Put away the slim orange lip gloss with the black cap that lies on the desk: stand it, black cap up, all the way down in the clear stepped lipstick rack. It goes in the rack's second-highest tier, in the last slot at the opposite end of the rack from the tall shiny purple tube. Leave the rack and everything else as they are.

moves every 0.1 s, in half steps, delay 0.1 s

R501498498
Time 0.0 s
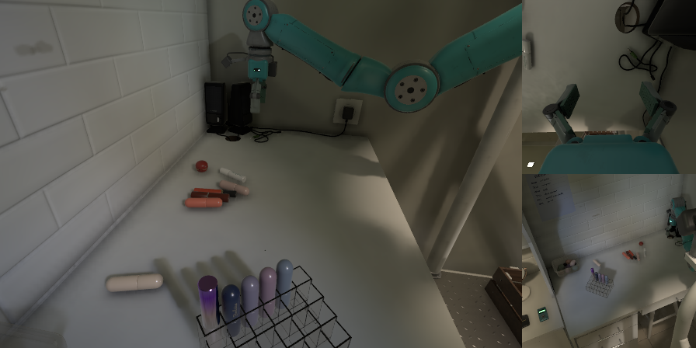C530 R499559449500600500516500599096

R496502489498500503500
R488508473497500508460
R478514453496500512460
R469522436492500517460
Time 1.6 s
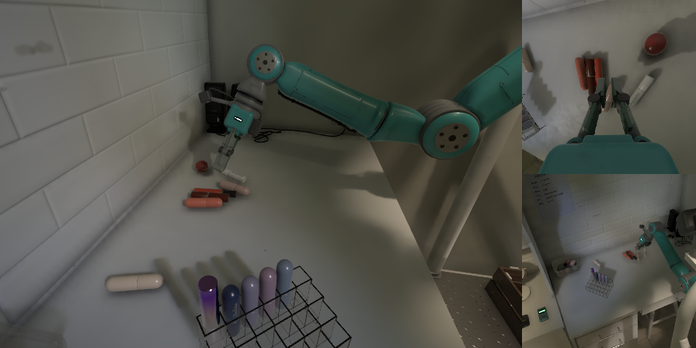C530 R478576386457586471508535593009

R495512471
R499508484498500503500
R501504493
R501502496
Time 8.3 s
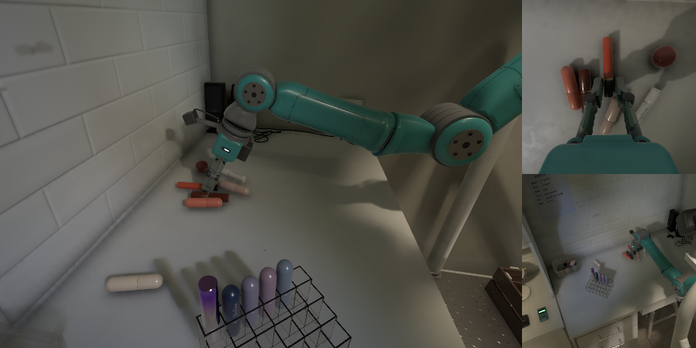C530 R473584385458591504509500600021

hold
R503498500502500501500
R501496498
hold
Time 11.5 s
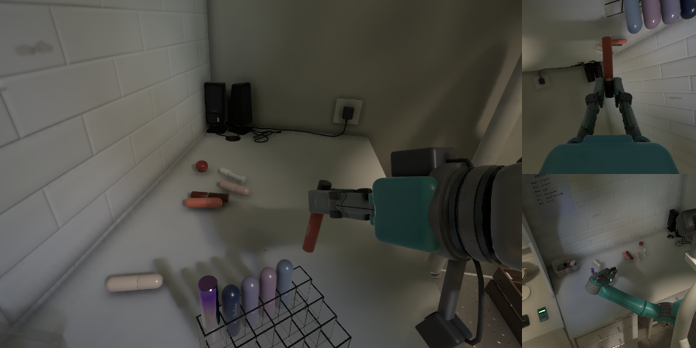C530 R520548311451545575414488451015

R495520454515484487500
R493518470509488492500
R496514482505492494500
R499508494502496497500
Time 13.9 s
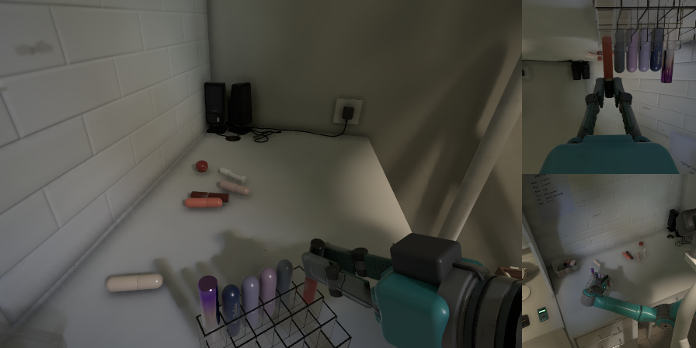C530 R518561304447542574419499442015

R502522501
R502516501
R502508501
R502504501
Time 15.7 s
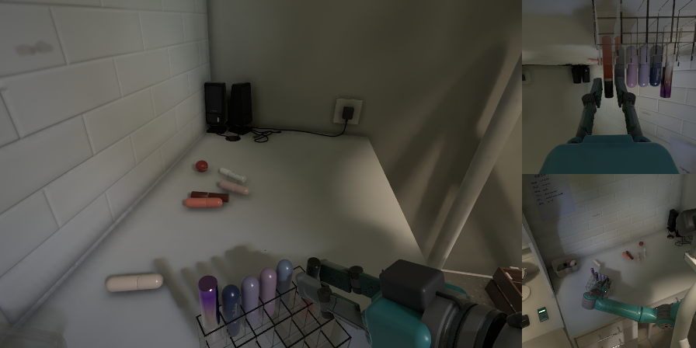C530 R518566304447543573419499442023

R515482484
R520464475
R524450468
R527442465
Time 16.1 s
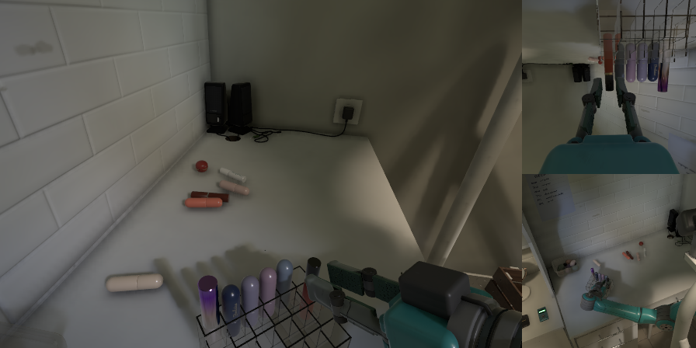C530 R522561299447543573419499442023

R522448472
R516462482
R509476492
R505486496
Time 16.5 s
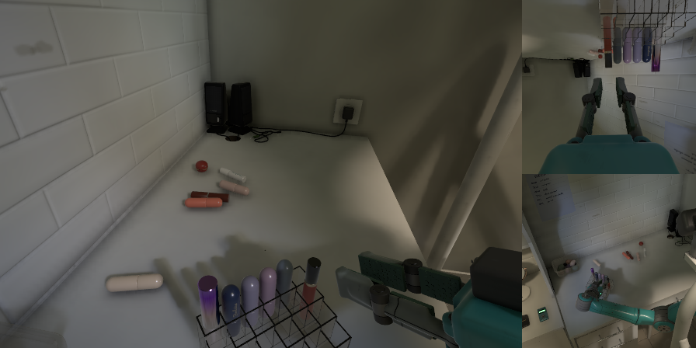C530 R526552294447543573419499442023

hold
hold
hold
hold
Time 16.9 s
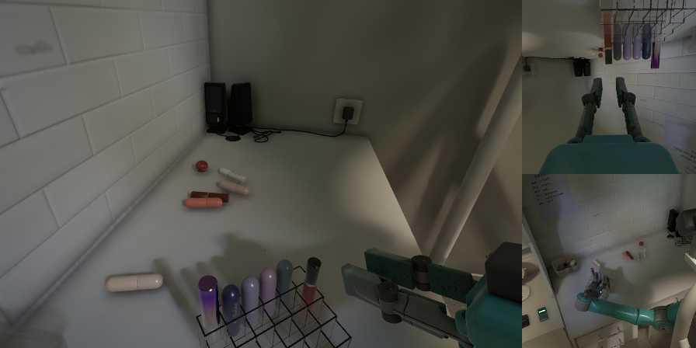C530 R526551293447543573419499442023

hold
hold
hold
hold
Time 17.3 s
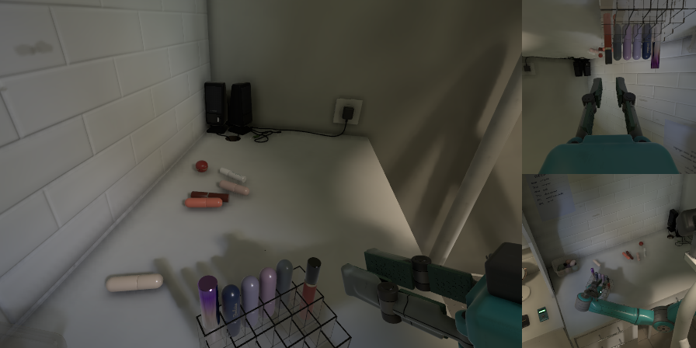C530 R526552293447543573419499442023

hold
hold
hold
hold
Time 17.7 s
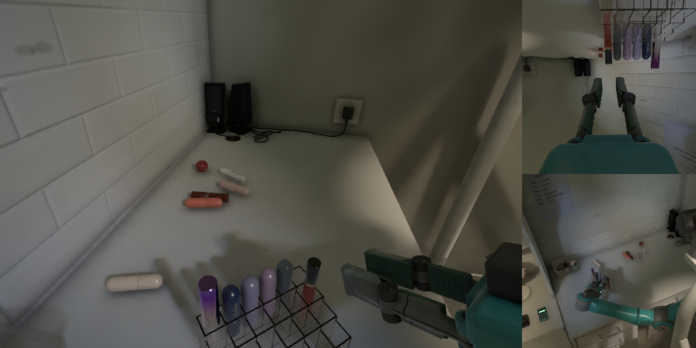C530 R526552294447543573419499442023

done
